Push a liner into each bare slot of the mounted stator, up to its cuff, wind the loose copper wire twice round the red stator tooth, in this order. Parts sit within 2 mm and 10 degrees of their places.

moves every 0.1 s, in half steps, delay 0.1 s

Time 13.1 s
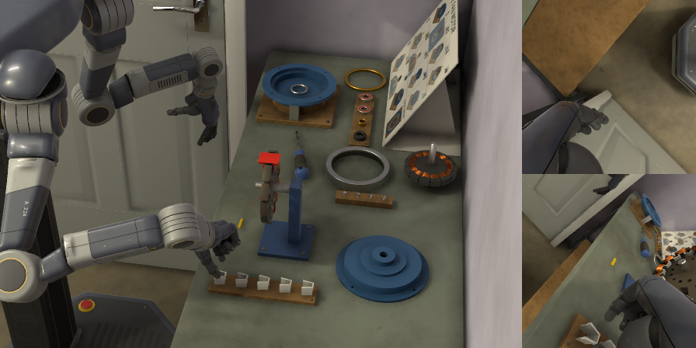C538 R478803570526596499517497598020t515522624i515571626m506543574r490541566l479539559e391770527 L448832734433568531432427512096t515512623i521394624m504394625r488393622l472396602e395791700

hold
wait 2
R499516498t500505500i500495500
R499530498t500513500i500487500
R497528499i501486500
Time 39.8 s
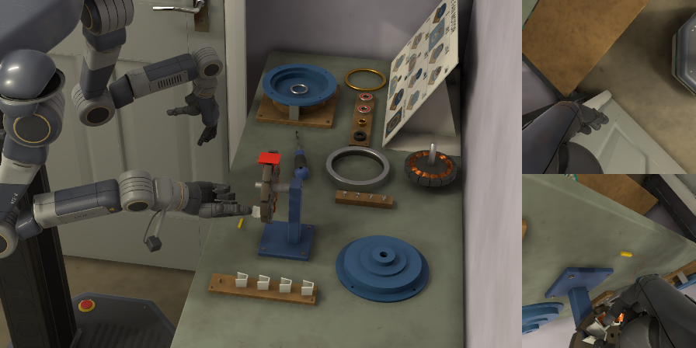C538 R490790596599501490506570571007t515531625i516563626m506543574r490541566l478539559e365788579 L448832734433568531432427512096t515512623i521394624m504394625r488393622l472396602e395791700

R500500500t501512496i502488496m500500499r500500499l500500499
R502498499t500502500i500497500m501500500r500499500l500500501
R503498498t501510497i502490497m500500499r500500499l500500499
R507500496t499496502i499504502m500500501r500500501l500500501
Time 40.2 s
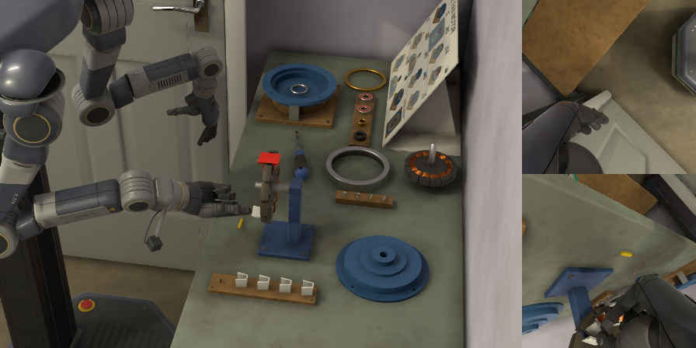C538 R491790596600501490506570571000t516540623i517554624m506543574r490540566l478539559e366788579 L448832734433568531432427512096t515512623i521394624m504394625r488393622l472396602e395791700

R511500496
R518500495
R522502494t500495501
R528502493
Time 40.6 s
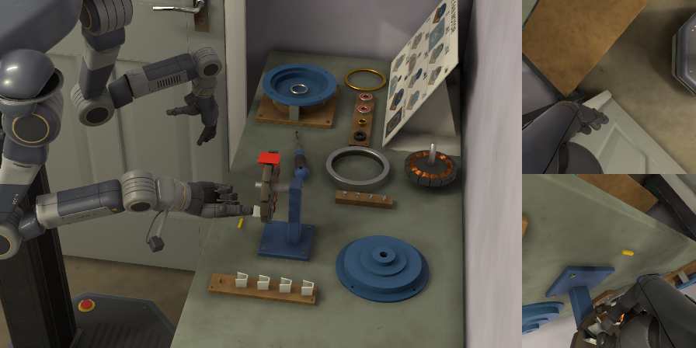C538 R492790596599501490506570571000t515538624i516557626m506543575r490540567l478539560e367789580 L448832734433568531432428512096t515512623i521394624m504394625r488393622l472396602e395791700

R533502493t501496501
R536504494
R542504493
R508504498
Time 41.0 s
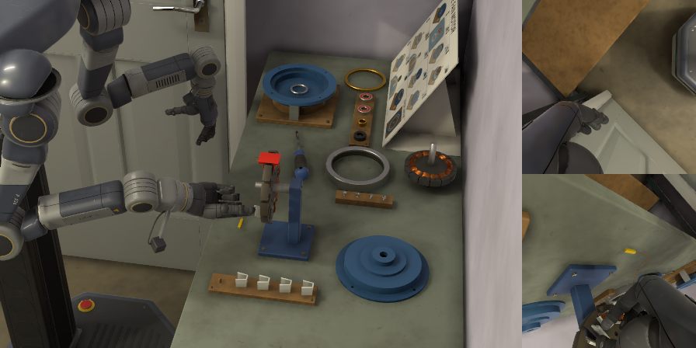C538 R493790596599500490507570571001t514535624i516557626m506543575r490540567l478539560e369790580 L447832734434568531432428512096t515512623i521394624m504394625r488393622l472396602e395791700

Rt502498501
R508502502t501501500
hold
Rt501504500
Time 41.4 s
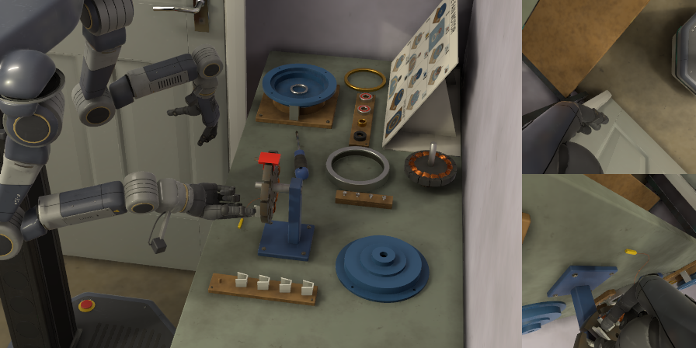C538 R493791596599500489507570571004t515532625i516558626m506543575r490540567l478539560e368789580 L448832734433568531432428512096t515512623i521394624m504394625r488393622l472396602e395791700

hold
R506500499t500504500
R503500498t500505499
R502502499
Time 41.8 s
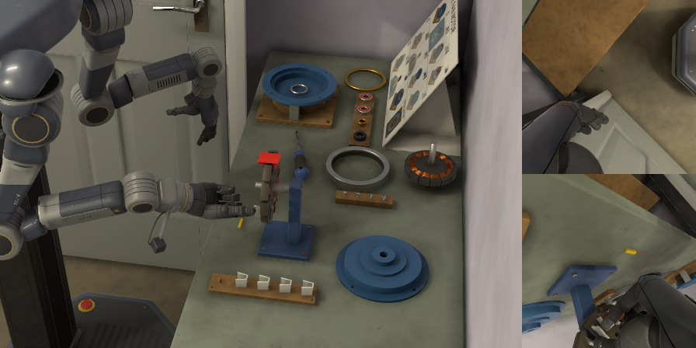C538 R493790596599500490507570571002t515534625i516558626m506543575r490540567l478539560e368789580 L448832734433568531432428512096t515512623i521394624m504394625r488393622l472396602e395791700

R500502500
R497500499t500505499
hold
R499502498t500505498
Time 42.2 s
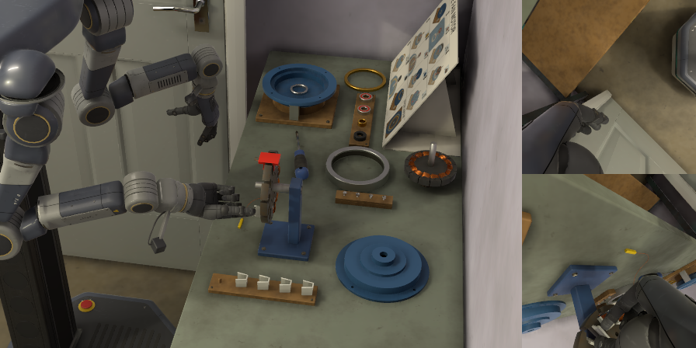C538 R493790595599501490507570571001t515534625i516558626m506543575r490540567l478539560e368789580 L448832734433568531432428512096t515512623i521394624m504394625r488393622l472396602e395791700

R499504498t501505498
R498504501
R499502503
R498502505t502506498
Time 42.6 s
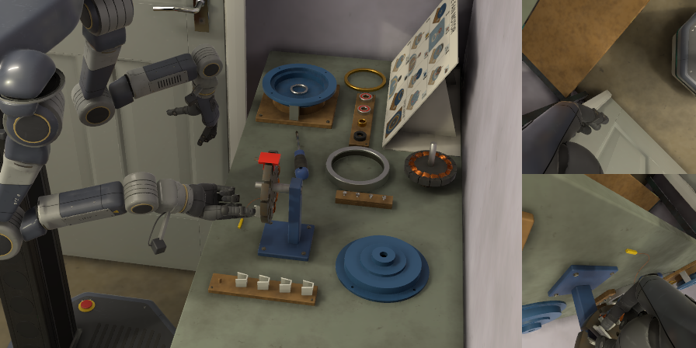C538 R493791595599500490507570571001t514534625i516558626m506543575r490540567l478539560e368789580 L448832734433568531432428512096t515512623i521394624m504394625r488393622l472396602e395791700

R498498505
R498496501t502507498
R496498497t501508498
R498500497
